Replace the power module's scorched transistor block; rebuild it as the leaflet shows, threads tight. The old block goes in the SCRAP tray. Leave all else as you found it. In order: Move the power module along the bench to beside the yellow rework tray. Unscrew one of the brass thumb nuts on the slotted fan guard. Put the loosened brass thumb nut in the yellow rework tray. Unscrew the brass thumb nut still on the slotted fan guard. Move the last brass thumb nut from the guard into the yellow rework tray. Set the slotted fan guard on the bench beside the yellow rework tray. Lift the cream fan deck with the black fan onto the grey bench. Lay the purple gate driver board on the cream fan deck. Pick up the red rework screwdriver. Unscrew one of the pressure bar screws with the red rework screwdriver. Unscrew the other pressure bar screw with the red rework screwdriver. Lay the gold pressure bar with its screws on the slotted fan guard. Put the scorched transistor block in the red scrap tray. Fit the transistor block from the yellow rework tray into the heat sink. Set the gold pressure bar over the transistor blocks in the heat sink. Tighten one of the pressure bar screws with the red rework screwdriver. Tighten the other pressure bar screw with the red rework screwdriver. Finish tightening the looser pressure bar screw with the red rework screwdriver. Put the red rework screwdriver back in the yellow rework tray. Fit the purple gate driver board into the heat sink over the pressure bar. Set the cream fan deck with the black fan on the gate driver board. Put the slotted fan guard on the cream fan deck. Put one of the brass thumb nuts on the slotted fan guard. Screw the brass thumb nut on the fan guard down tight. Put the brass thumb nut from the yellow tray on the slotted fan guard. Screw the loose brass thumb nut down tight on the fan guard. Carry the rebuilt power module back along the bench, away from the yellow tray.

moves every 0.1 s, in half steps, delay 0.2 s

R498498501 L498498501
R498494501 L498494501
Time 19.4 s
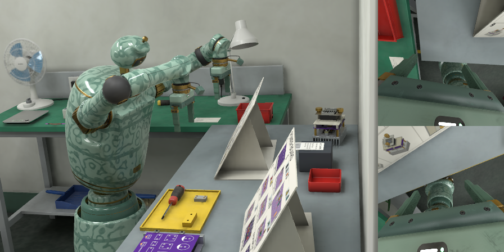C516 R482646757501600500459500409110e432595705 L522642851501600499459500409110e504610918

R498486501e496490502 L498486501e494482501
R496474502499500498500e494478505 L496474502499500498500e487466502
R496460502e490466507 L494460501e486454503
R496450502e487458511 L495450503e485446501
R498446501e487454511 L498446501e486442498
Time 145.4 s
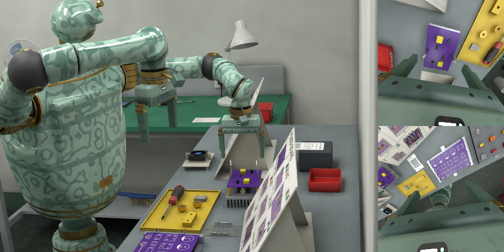C516 R474599591501600500448500415110e409548558 L529648671500600500402500518110e512589741

hold
L498522500
L498546500500502500500
L498560500
L500558500
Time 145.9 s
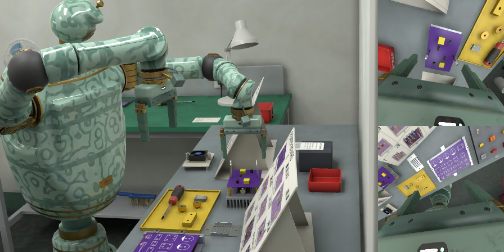C516 R474599591501600500448500415110e409548558 L530650671500600500402500518110e512590741

L498546502
L498530502
L498514500
L500504500
hold
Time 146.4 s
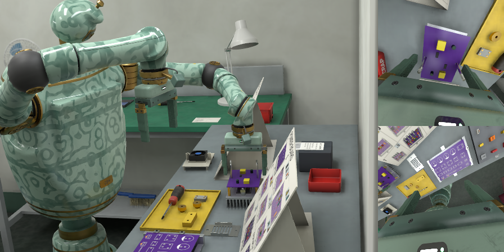C516 R474599591501600500448500415110e409548558 L530663671500600500402500519110e511597740

hold
L498508500
L498516502
L498518502
L498516502
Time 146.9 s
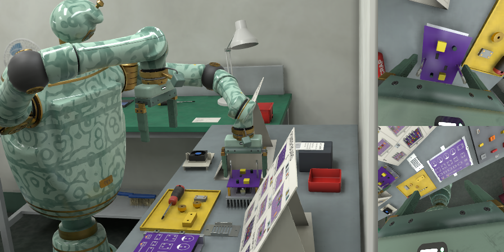C516 R474599591501600500448500415110e409548558 L530665671500600500402500519110e511597740

hold
hold
hold
L500500500500500500460
L500500500500500500460
L498500500500500500460
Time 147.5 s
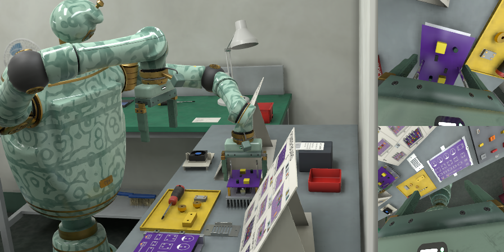C516 R474599591501600500448500415110e409548558 L530667671500600500402500519110e511599740

L500498500500500500490
L500488500500500500490
L500468500500500500490
L500452500
L500446500
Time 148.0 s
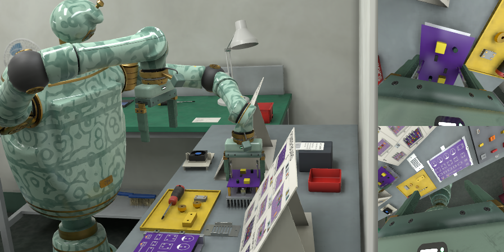C516 R474599591501600500448500415110e409548558 L530667671500600500402500519097e511599740

L500444500
L500444500
L498446502
L492448506
L473456521
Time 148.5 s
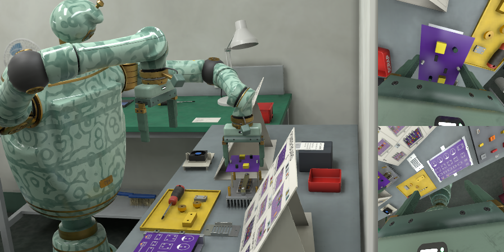C516 R474599591501600500448500415110e409548558 L530653671500600500402500519097e512592741

L446472541
L423484560
L410490571
L408494579500498502500
L410496585500496502500
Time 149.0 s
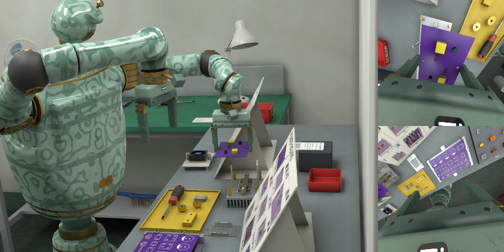C516 R474599591501600500448500415110e409548558 L520644679501600500402501519097e509587751

L435496592500494502500
L471498596502490502500
L500500604502484502500
L510502620502480502500
L507502632500478502500
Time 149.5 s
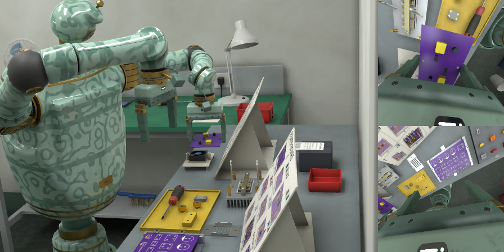C516 R474599591501600500448500415110e409548558 L502643701501600499401501514097e494586773

L495504640500476500500e362494579
L481504639502476500500
L469504630502476500500
L460518616502476500500e367500529
L453544595502478500500e383514516
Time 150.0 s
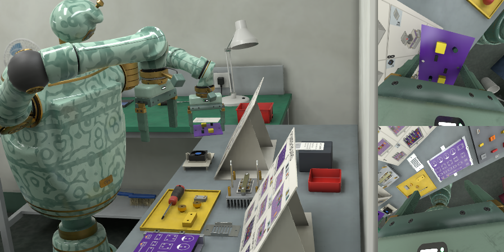C516 R474599592501600500448500415110e409548558 L503644734500600499400500495097e462584795

L461572566502484502500e426522506
L480598537502490502500e472528501
L495600514e504526500
L498586504e514528497
L498560500
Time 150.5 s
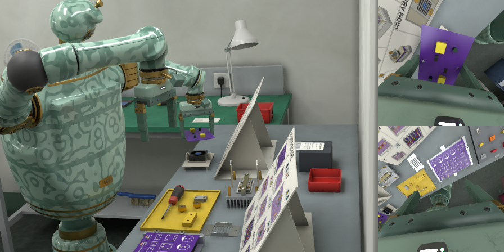C516 R474599591501600500448500415110e409548558 L494659756499600500402499478097e438588799

L498538500
L498520500
L500508500
L500500500500500498513
hold
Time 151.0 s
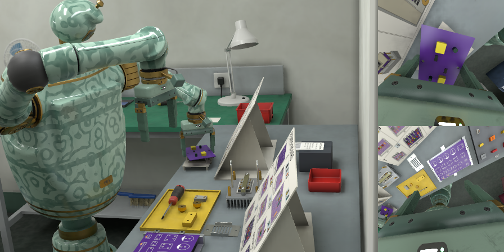C516 R474599591501600500448500415110e409548558 L494674756499600500402499478097e441592798

hold
L500500500
hold
hold
hold
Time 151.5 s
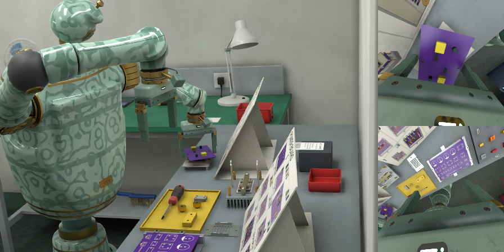C516 R474599591501600500448500415110e409548558 L494674756500600500402500478110e441592798

R499516520500510500460 L500472500
R498534544500522500460 L500444500e486486501
R498556568500532500460 L500424500e480484501
R496566582500540500472 L500416500e484476501
R497574590500546500500 L500410500e488468501
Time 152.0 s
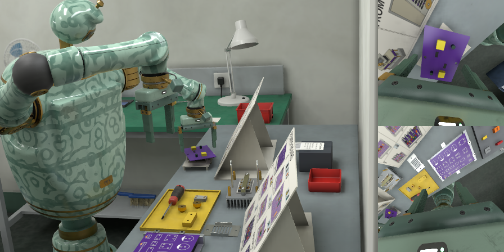C516 R474604597501600499439500421070e411550559 L494666756500600500402500478110e439590798

R497576594500546500500 L502408500e492468500
R495578596500546498500 L502408502e492470500
R495576594500546498500 L502410502e494470500
R497576592502546498500 L500410500e500466498
R497576594502546500500 L498408498e504462496
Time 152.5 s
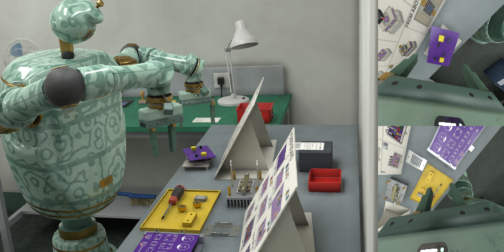C516 R473624621500600499413500451042e425560565 L494643756501600500402501478110e435583799

R497576594502548500500 L498408498e502460496
R497578594500548498500 L500408498e502458496
R497578594500546498500 L508410498e514454493
R497576594500546498500 L518414493e524454493
R499578592500546498500 L543424482e557460489
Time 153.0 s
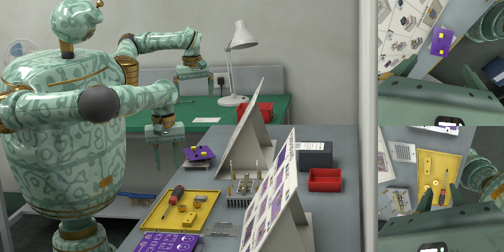C516 R472644645500600499400500492042e440575579 L494619756501600500402501478110e435574798

R498580584500542498500 L569442470e587470485
R499578556502528498500 L592468461e613490480
R499572528502514498500 L600488457e619510476
R498556506 L584498461e601522475
R498536500 L559500473
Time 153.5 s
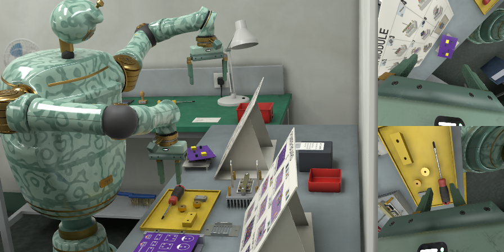C516 R471664665500600500403500525042e448591598 L510604750499600500402499478110e452565795

R498518500 L531500486
hold
hold
hold
hold
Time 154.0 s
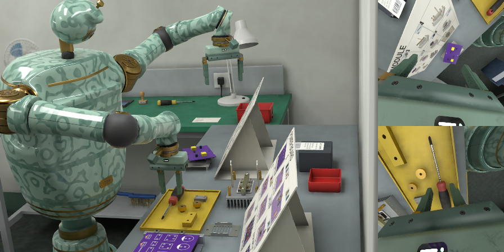C516 R471671666500600500403500526042e448597600 L521605745499600500402499478110e468569790

R498512504
R498524508
R498530508
R498530502
R498530500
R498524500
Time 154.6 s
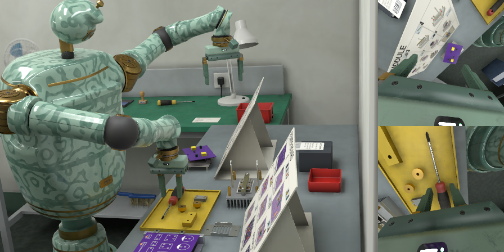C516 R471675667500600500403500526042e448600601 L521605745500600500402500478110e468569790

R500514500
hold
hold
hold
hold
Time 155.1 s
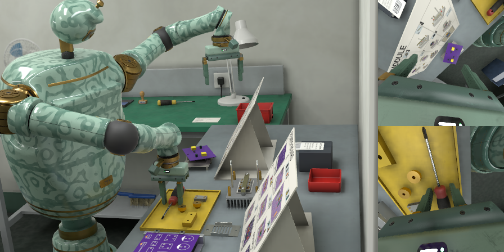C516 R471680667500600500403500526042e447603602 L521605745500600500402500478110e468569790

R498500500500500500460
R498500500500500500460
R500500500500500500467
hold
R500494500 L498498494500500500460
R500470500 L491496472496494502460
R500442500 L483492445490488507460
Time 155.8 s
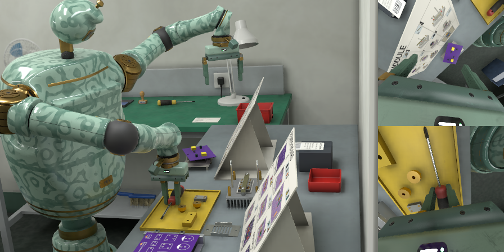C516 R471680667500600500403500526026e447603602 L521604745500600500402500478110e468569790

R500414496 L473488415485482511486
R500398492500504500500 L466486394483478513500e549508475
R501402478500510502500e498446470 L466486392483476515500e545494474
R500414464500518502500 L466486398483478515500e529466472
R499422450500524500500 L469484398483478515500
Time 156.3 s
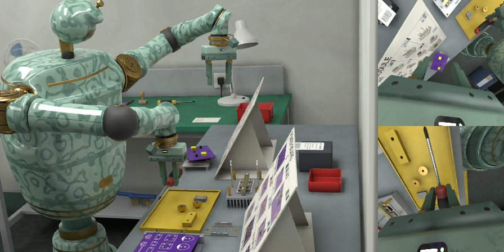C516 R471661666501600500404501528026e448593599 L515602726493599489407489465056e475569787

R499420438502528498500 L466482388481478517500
R502422426510528495500 L463480378479476519500e526444457
R504428418522522491500 L461482374479474521500e540474456
R507438413531514484500 L461482376481474521500e548492453
R509448409541508476500 L461480376481476523500e547492449
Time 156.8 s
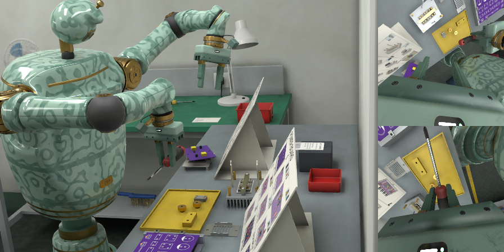C516 R472641651504600505412501548026e443582584 L506598697481594472419469450056e481555777

R507454409549504471500 L461480378481476523500e543486444
R507454407552502469500 L459480376481476525500e541484440
R508460415547500471500 L459480378483478525500e539486436
R506468434537500478500 L461480378483478527500e540494430
R506478458525500485500 L466488384483478527500e542510432
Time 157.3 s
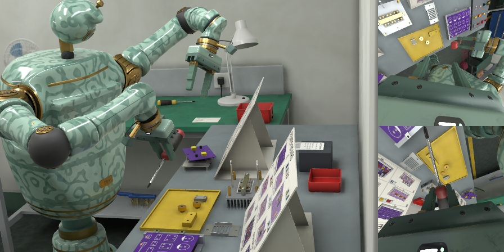C516 R474627627527586543415500553026e415590552 L496593665470583454440446441056e493551763

R503490480 L469506398485482525500e539514438
L474526419489486519500e531514446
L477544445
L480552465
L482548471
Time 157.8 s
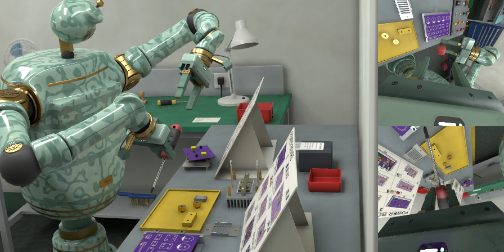C516 R475623619534576555415500553026e400597545 L487595639462571441463430439056e503551745

L485534477
hold
hold
hold
hold
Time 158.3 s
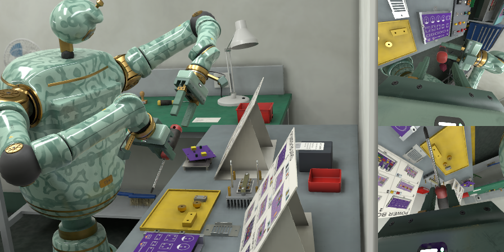C516 R475623619534576555415500553026e400597545 L484603634462571440463429440056e506552738

L491514486
L484530471
L478540461
L478542459
L478538465
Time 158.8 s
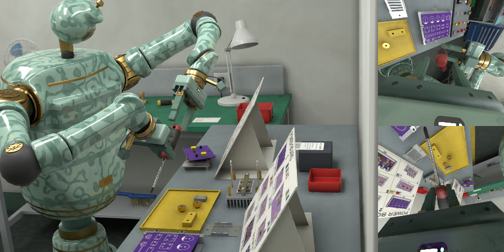C516 R475623619534576555415500553026e400597545 L482607630462571440463429440056e507552734

L480534471e508512462
L485528477e510522471
L487522481
hold
L496504498
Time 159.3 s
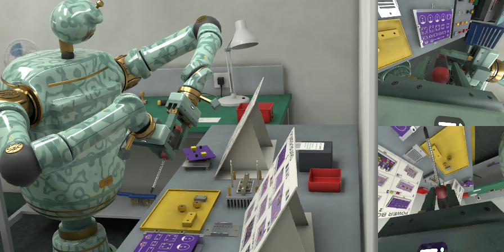C516 R475623619534576555415500553026e400597545 L477617621462571440463429440056e509555723

hold
L500500500500500500460
L500498500500500500460
L498498500500500500460
L498498502500500500490
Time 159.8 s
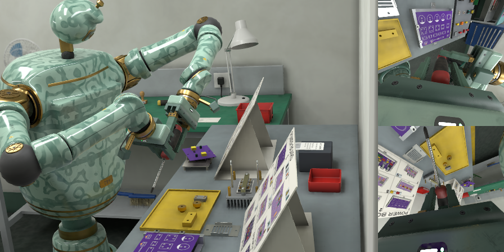C516 R475623619534576555415500553026e400597545 L477618620462571440463429440035e509556721

L500500502498500500490
L500500500498500500490
L500500500500500500500
hold
hold
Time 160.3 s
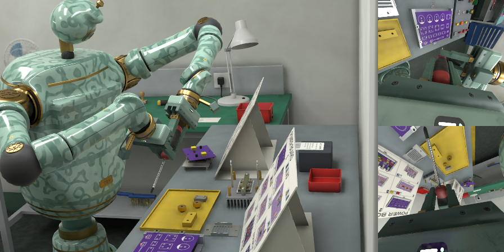C516 R475623619534576555415500553026e400597545 L477618620462570440463429440029e509556721

hold
hold
R500498502500500500524
hold
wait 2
R494488492
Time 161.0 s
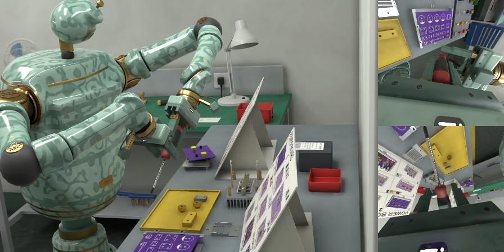C516 R475623619534576555415500553050e400597545 L477618620462571440463429440029e509556721

R485468477
R474444461
R467426450502500500500
R472436455492500504500 L498484502
R485464473477500515500 L498460502
R497488488461500524500 L502438506500502496500
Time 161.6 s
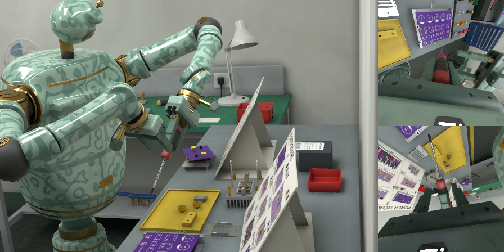C516 R470613612534576555415500553050e394592542 L477618620462571440463429440029e509556721

R504500494454500531500 L507424516500508492500
R502502492452500531500 L512432539499522478500
R500502492450500531500 L522458575498542458500
R500520492453500529500 L529484603497560446500
R500550494463500522500 L534496614501570442500
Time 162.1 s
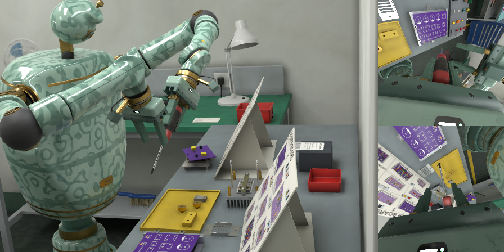C516 R469609607517595528415500553050e405575547 L478603624464573442453432443029e506550726

R500570496475500515500 L534502616503574444500e490520571
R498566496 L534504614507578448500e490524569
R498544500 L534506616509580451500e485522563
R498520500 L534504618512582453500e481520561
L534502620514584457500e479524561
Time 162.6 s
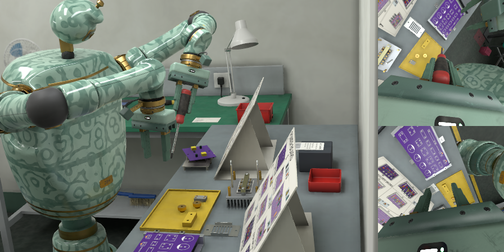C516 R469622605500600500415500553050e417569555 L487602653476589461406469488029e503553746

L534502620516586463500e477524557
L536502618520586469500e477526555
L534500614523584473500e477528551
L529500599521572479500e478526543
L522500575517556485500e484520529
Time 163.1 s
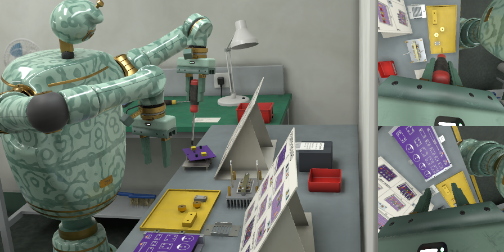C516 R469624605500600500415500553050e417571554 L496603683491598485418501557029e498560763

L514500545514536491500
hold
L500500504
hold
hold
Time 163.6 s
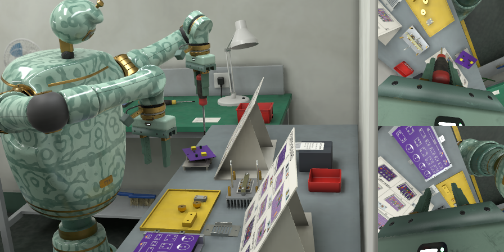C516 R469624605500600500415500553050e417571554 L501603700500600500448500586029e494565770

hold
L499504526500506500500
L501506550500512500500
L501506552500512500500
L500504538500508500500
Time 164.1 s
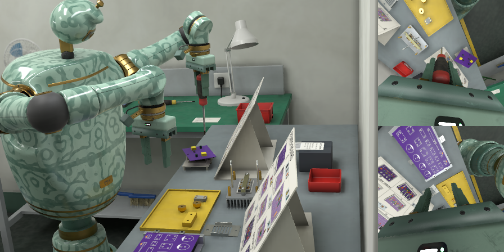C516 R469624605500600500415500553050e417571554 L501604703500600500451500587029e493566771

L499502526502506500500e481510521
L499502524502506500500e477502523
L499502528500504500500e475500519
L497502528500504500500e477504519
L497502528500506500500e477504517
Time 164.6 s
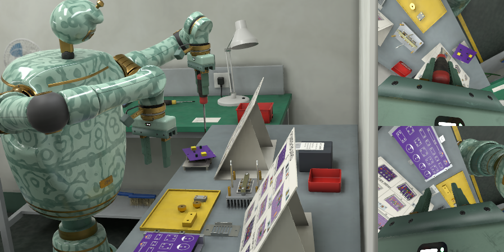C516 R469624605500600500415500553050e417571554 L502605712500600500457500590029e487571779

L499502526500506500500e475504519
L501500526500506500500e477504517
L499502528e475502517
L499502528502504500500e473498519
L497504528502506500500e471494518
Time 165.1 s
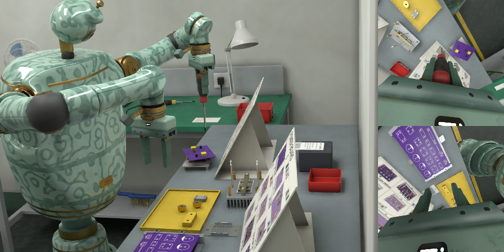C516 R469624605500600500415500553050e417571554 L502606719500600499462500592029e481573784

L497504528500506500500e465488518
L497504528500506500500e461482518
L499502528500506500500
L500506530500506500500
L496526546500514500500
